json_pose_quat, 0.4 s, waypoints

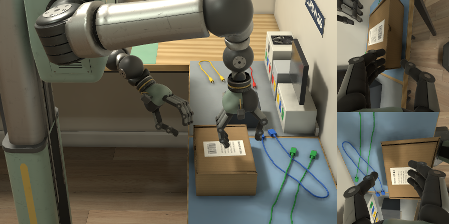R 475 -70 147, 9 -3 -100, -100 -3 -9, 69, tips 0 -44 145, 23 42 147, 0 42 147, -23 42 146. L 307 82 87, 65 -49 -59, -68 -2 -73, 34, tips 0 27 145, 23 -25 146, 0 -25 147, -23 -26 146. Base. Camera 336 -1308 943, -4 86 -50, 100 4 -2
{"right": {"position": [0.475, -0.070, 0.147], "rotation": [0.021, -0.717, 0.696, -0.040], "gripper": 0.069, "thumb": [0.000, -0.044, 0.145], "index": [0.023, 0.042, 0.147], "middle": [0.000, 0.042, 0.147], "ring": [-0.023, 0.042, 0.146]}, "left": {"position": [0.307, 0.082, 0.087], "rotation": [0.110, -0.561, 0.692, -0.440], "gripper": 0.034, "thumb": [0.000, 0.027, 0.145], "index": [0.023, -0.025, 0.146], "middle": [0.000, -0.025, 0.147], "ring": [-0.023, -0.026, 0.146]}, "base": [0.000, 0.000, 0.000]}

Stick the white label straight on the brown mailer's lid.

{"right": {"position": [0.515, -0.019, 0.120], "rotation": [0.041, -0.715, 0.694, -0.079], "thumb": [0.000, -0.045, 0.145], "index": [0.023, 0.042, 0.146], "middle": [0.000, 0.043, 0.146], "ring": [-0.023, 0.043, 0.146]}, "left": {"position": [0.293, 0.009, 0.059], "rotation": [0.109, -0.563, 0.692, -0.438], "thumb": [0.000, 0.028, 0.145], "index": [0.023, -0.026, 0.146]}}
